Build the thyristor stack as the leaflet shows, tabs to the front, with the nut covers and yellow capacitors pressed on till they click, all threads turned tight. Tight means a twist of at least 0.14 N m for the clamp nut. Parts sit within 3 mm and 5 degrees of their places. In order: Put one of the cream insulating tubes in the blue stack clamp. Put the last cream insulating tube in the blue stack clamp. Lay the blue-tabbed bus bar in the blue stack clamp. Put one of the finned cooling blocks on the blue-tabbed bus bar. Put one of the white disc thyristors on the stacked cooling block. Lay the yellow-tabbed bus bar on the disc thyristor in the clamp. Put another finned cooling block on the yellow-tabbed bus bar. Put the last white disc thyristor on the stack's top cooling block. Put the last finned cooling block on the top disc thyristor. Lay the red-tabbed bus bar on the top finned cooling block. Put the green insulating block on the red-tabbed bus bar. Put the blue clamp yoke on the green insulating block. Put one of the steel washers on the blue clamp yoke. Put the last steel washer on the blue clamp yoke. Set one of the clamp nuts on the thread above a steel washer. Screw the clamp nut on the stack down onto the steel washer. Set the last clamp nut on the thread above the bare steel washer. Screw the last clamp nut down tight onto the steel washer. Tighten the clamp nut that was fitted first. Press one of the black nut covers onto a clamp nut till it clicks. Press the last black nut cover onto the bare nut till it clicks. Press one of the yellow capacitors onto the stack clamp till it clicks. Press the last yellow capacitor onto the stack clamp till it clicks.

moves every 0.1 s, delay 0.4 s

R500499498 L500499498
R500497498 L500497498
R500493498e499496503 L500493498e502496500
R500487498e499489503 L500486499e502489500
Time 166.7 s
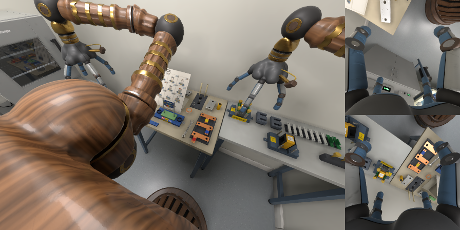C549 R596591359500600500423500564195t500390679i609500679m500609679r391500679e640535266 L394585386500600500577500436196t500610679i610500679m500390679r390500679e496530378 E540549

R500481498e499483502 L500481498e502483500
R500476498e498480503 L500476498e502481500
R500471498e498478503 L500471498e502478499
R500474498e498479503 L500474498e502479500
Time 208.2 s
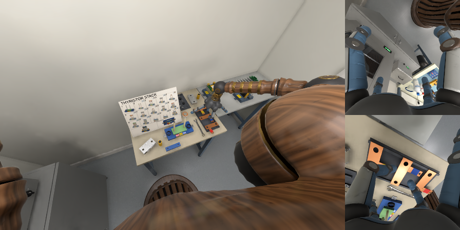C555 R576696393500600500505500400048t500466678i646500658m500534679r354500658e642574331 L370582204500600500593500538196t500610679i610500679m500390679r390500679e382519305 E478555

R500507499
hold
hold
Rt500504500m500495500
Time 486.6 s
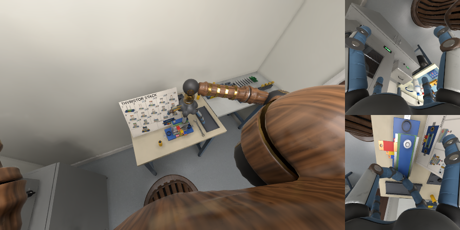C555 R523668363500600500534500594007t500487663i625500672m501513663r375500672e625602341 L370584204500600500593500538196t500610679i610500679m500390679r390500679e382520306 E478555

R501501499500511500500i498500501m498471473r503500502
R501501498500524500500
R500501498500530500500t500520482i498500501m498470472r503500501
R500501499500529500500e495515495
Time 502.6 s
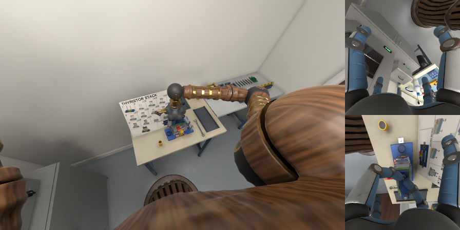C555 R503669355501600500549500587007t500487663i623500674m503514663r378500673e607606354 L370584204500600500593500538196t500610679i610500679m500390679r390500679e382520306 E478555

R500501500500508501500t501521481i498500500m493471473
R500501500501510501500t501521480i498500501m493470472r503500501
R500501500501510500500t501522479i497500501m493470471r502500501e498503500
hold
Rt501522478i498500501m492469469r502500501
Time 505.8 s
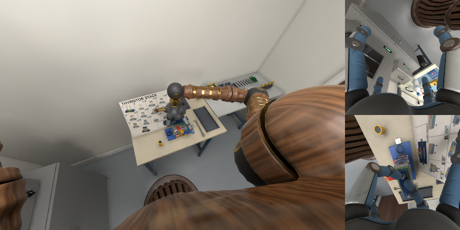C555 R503666355500600500561500579016t500482663i646500657m500518663r355500658e607607353 L370584204500600500593500538196t500610679i610500679m500390679r390500679e382520305 E478555

Rt500496502i498500501m500503502r502500501
Rt500477514i490500508m500523514r510500508
R501499499t500446520i478500515m500550519r522500515
Rt500429514i470500518m500572514r530500518
Rt500438502i474500514m500565503r526500514
Rt500461495i484500507m500545496
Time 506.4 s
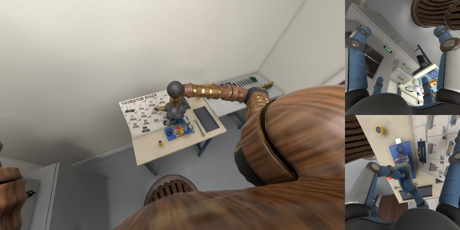C555 R503665355500600500561500579021t500479665i644500659m500520665r356500659e606607353 L370584204500600500593500538196t500610679i610500679m500390679r390500679e382520305 E478555

hold
hold
Rr501500500
R501493500500498500500t500510500i494500500m500495499r506500500e500490508
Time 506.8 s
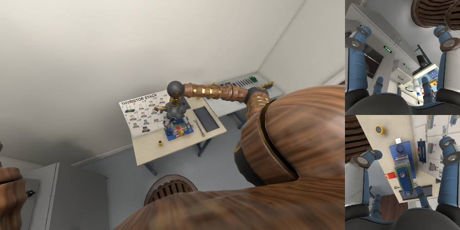C555 R503665355500600500561500579174t500402682i614500678m500596683r386500678e607607353 L370584204500600500593500538196t500610679i610500679m500390679r390500679e382520305 E478555

R502481500500493500500t500513500i489500500m500489499r512500500e502470515
R505473502500488500500t500511500i489500500r511500500e504464513
R509471505500484500500t500506499i489500499m500490499r510500499e509470505
R514476508499482500500t500504500i489500500m500488500r510500500e514477499
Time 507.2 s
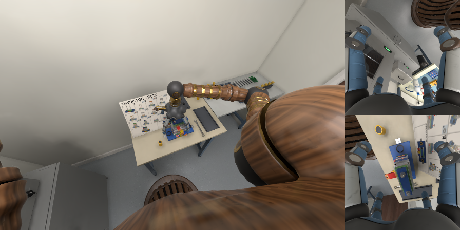C555 R503665355500600500561500579195t500391679i609500679m500609680r390500679e607605354 L370584204500600500593500538196t500610679i610500679m500390679r390500679e382520305 E478555

R519480512499482500500t500504500i489500500m500488500r511500500
R522485516500482500500t500506500i488500500m500487500r511500500
R523489518500482500500t500507500i488500500m500488500r511500500
R523493520500482500500t500508500i488500500m500488500r511500500
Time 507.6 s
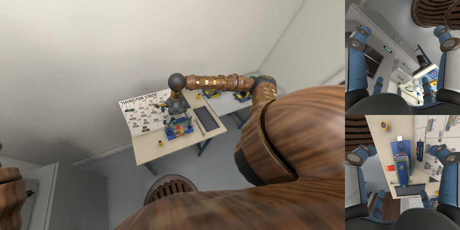C555 R506652357500600500544499590170t500405679i594500679m500595679r405500679e611590357 L370582204500600500593500538196t500610679i610500679m500390679r390500679e382519305 E478555

R521497522500482500500t500508500i488500500m500488500r511500500
R519500523500482500500t500508500i488500500m500488500r511500500
R517501524500482500500t500509500i488500500m500488500r512500500e509492494
R516503526501482499500t500509500i488500500m500488500r512500500e506491497
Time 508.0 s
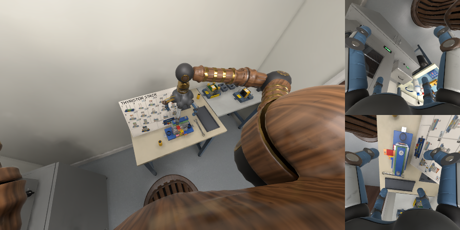C555 R515646364500600500518500598147t500413679i580500679m500579679r419500679e620584352 L370582204500600500593500538196t500610679i610500679m500390679r390500679e382519305 E478555

R513505527501482499500t500509500i488500500m500488500r512500500e503495499
R511507527500482500500t500511500i488500500m500488500r512500500e501497500
R510507527500482500500t500512500i488500500m500488500r513500500
R508508527501482500500t500512500i488500500m500488500r513500500
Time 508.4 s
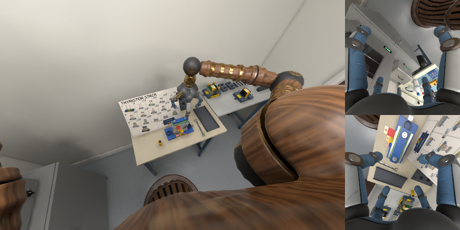C555 R523647375500600499490501599121t500424679i565500679m500565679r432500679e625581349 L370582204500600500593500538196t500610679i610500679m500390679r390500679e382519305 E478555

R507509527501481500500t500512500i488500500m500488500r513500500
R506510527501481500500t500512500i487500500m500488500r513500500
R505511527501482500500t500512500i487500500m500488500r513500500
R504512526501482500500t500512500i487500500m500488500r513500500e489509507
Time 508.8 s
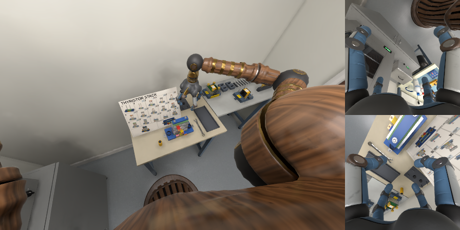C555 R528650388500600499463501593093t500438679i551500679m500550679r447500679e625580349 L370582204500600500593500538196t500610679i610500679m500390679r390500679e382519305 E478555

R503513526501482500500t500512500i489500500m500488500r513500500
R501514525501482500500t500512500i494500500m500494500r507500500
R499515525501482500500t500513499i496500499m500495499r505500499
R498517524501482500500t500503498i493500497m500494497r507500497
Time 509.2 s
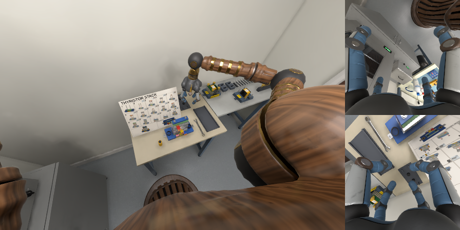C555 R531655400500600499438501579063t500453679i536500679m500536679r463500680e622581351 L370582204500600500593500538196t500610679i610500679m500390679r390500679e382519305 E478555

R497518523501482500500t500512494i478500489m500478489r522500489
R496519522501482500500t500503501i500500501m500500501r500500501
R495520520501482500500t500500502i506500503r494500503e482505511
R495522518501482500500t500498503i511500505e483504510
